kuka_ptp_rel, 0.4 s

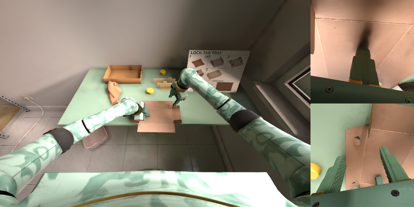R joints 52 19 -50 74 86 -103 -38, 538 -113 859, 5 23 -97, -94 -31 -12, 56. L joints 41 25 -64 85 66 -63 -28, 476 49 777, 24 -44 -87, 96 -2 27, 0. Torso joints 366. Base. Head 0 54. Camera 129 0 1393, 58 0 -81, 0 -100 0

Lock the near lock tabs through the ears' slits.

R: PTP_REL {A1 -0.21, A2 -3.05, A3 1.03, A4 -4.82, A5 -4.33, A6 5.42, A7 10.67}
R: GRIP(62.2)
